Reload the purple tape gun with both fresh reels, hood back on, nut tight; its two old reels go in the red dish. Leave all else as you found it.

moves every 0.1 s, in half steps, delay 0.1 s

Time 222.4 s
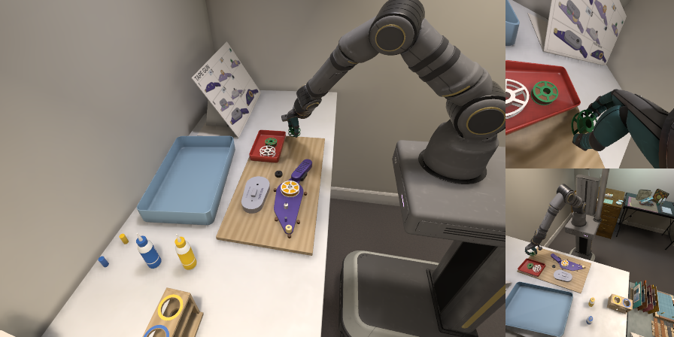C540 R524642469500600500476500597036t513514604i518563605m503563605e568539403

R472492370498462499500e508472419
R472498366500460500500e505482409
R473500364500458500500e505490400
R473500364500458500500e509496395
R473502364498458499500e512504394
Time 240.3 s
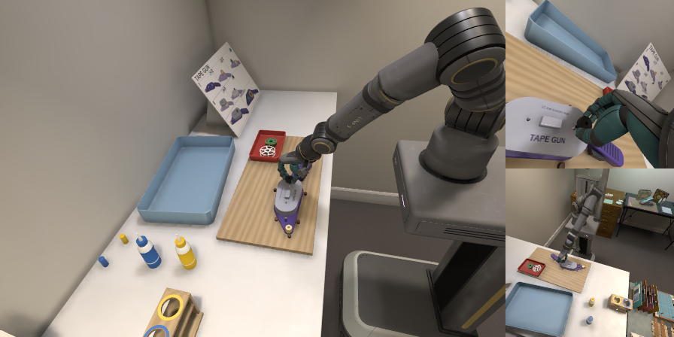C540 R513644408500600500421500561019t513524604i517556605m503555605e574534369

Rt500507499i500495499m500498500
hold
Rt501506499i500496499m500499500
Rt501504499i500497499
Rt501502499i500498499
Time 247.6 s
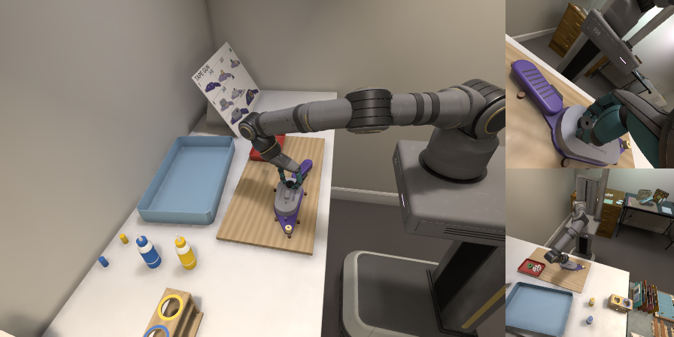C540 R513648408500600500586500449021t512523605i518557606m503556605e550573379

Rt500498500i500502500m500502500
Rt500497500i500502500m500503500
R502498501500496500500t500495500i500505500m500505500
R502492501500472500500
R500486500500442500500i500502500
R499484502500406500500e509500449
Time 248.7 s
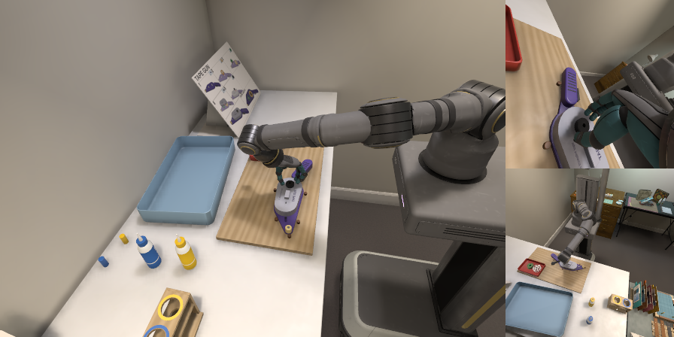C540 R513645408499600499590501543032t512517605i518562606m503562605e557570359

R502498501503358499500
R502498501502358501500
R502498501500356500500
R502500501500356500500
R502500501502358501500
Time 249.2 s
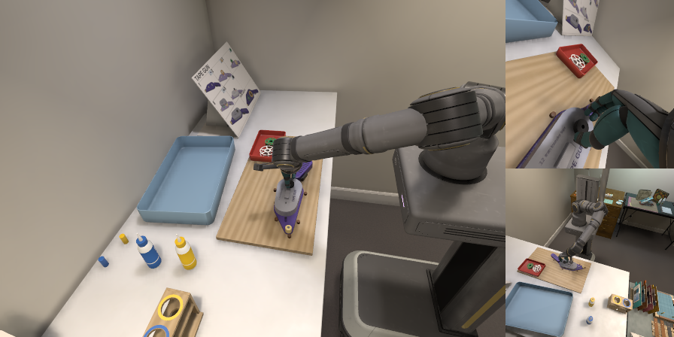C540 R512645408500600499508501600032t512517605i518562606m503562605e571555347

R504502502502358501500
R504502500500360500500
R503502499499362502500
R499496497498368504500
R497492496497372505500e508446687
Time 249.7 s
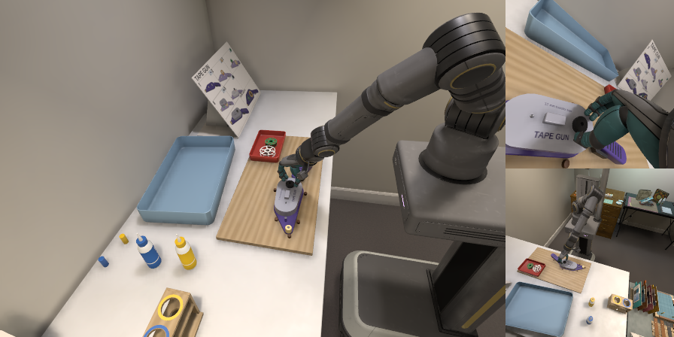C540 R513646409502600501418501558032t512517605i518562606m503562605e573535372

R495490496496376505500e514472667
R496492498496380503500e509494636
R498494499496380503500e499510602
R502498501496376500500
R506500501496368498500
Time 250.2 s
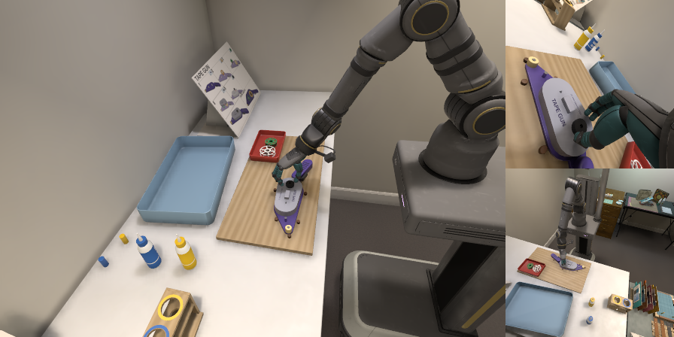C540 R512645408498600502404499471032t512517605i518562606m503562605e573533399

R507502504497362496500
R509502504500358496500
R508502506500358496500
R505502504499358497500
R505502504499360497500
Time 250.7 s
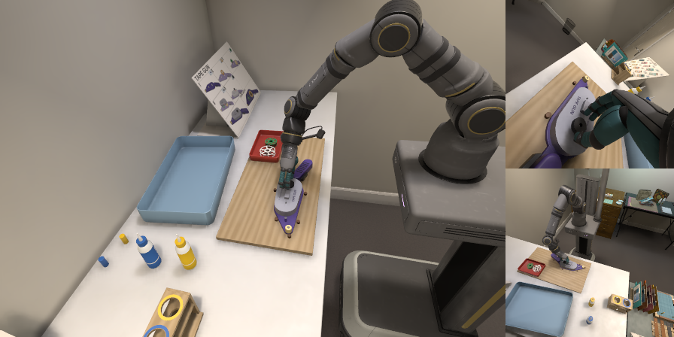C540 R513645408499600500476500403032t512517605i518562606m503562605e563546404

R502500505501360498500
R502500505501360498500e450576451
R501500503501360498500e454574422
R500500500501360498500e460570400
R499500497500358500500e477554388
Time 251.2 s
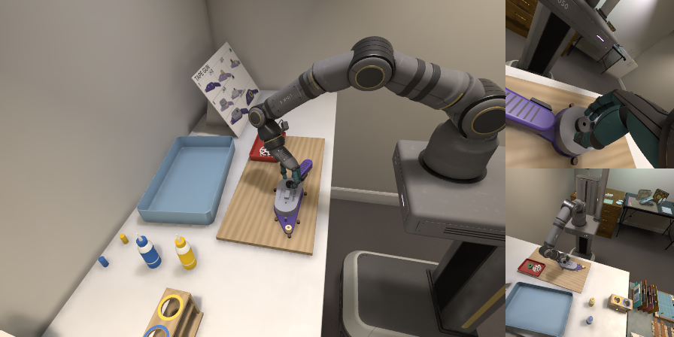C540 R513645409500600500572500431032t512517605i518562606m503562605e553561393

R499498497500358500500e492540376
R499498497500358500500e509534360
R498498499502358501500e527530346
R497498501502358501500e545536340
R497496501502358501500e562532346
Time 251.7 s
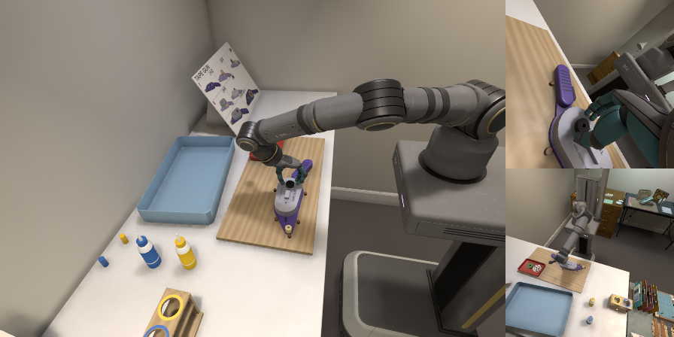C540 R513646408500600499596500528032t512517605i518562606m503562605e555569364

R499494502502358501500e577516362
R499494502502358501500e585500381
R499494502501358503500e586478406
R499496502501358503500
R500496504503358504500
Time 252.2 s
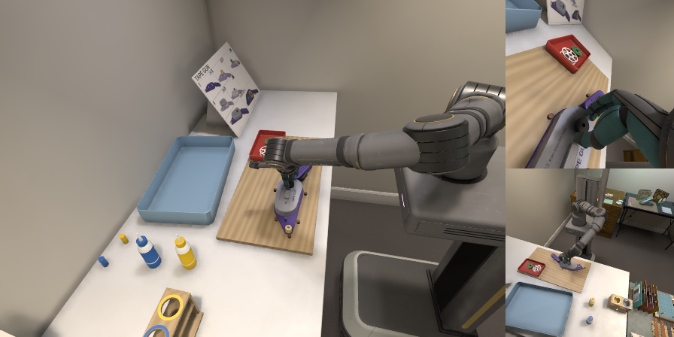C540 R512645408501600498513502599032t512517605i518562606m503562605e571568341

R505502504501358503500
R506508505502362501500
R505512503501378503500
R500510500502400505500
R493500496501436507500
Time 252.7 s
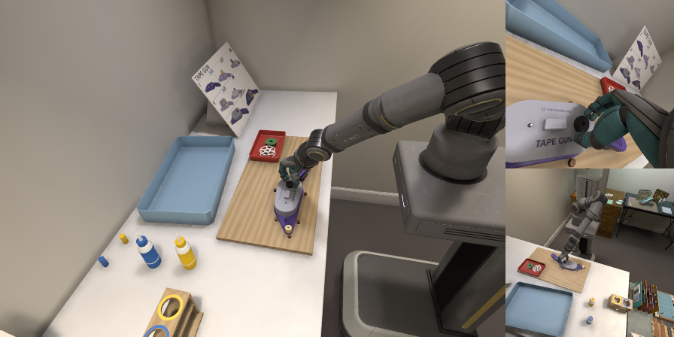C540 R514648409502600500427502568032t512517605i517562605m503562605e572539364

R494498495
hold
R500498500497498501500
hold
hold
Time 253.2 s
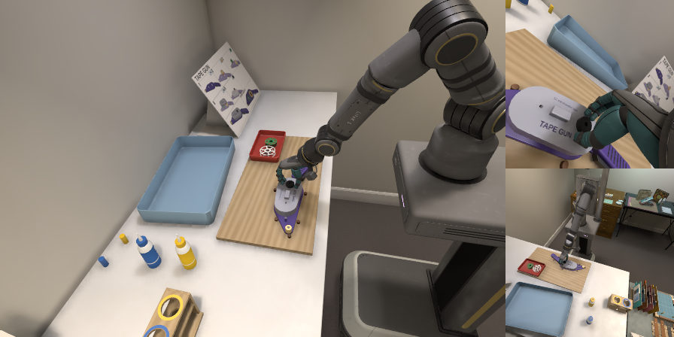C540 R513648408500600500418500557032t512517605i518562606m503562605e572535373

Rt500502500i500498500m500499500
Rt500506500i500494500m500495500
Ri500494500
Rt500505500i500495500m500495500
Rt501503499i500498499m500500499
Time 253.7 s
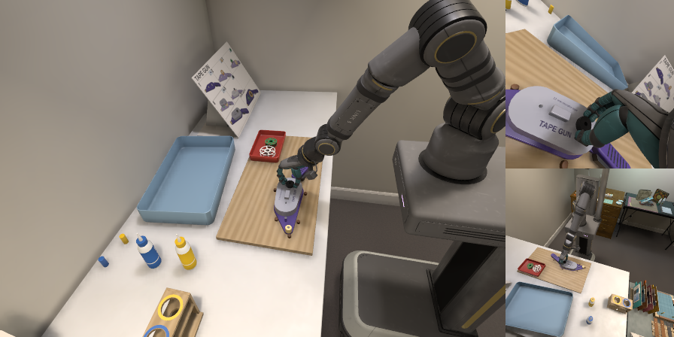C540 R513648408500600500418500557024t512521605i518557606m503558605e572535373

Rt501509497i500495498m501499499
Rt502516495i500491497m501497499
Rt502518495i500489497m500496499
Rt501515496i499490497
Rt502517495i499488497
Ri499488496m500497499
Rt502516495i499489497m500498499
